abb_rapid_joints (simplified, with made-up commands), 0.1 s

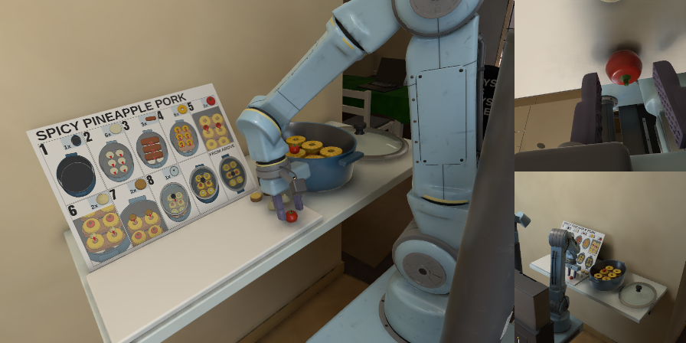R joints -10 1 15 131 -14 68 3, 310 132 44, -18 0 -98, 1 -100 0, 38. Torso joints 354. Camera -124 479 432, 73 -50 -46, -61 -79 -11
MoveAbsJ [-9.7,1.2,15.5,130.8,-13.8,67.8,3.2], v10, fine, tool0;
g_MoveTo 38.4;
Set_torso [354.4];

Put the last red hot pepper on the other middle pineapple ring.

MoveAbsJ [-9.8,2.2,15.6,131.9,-13.3,65.1,4.4], v100, fine, tool0;
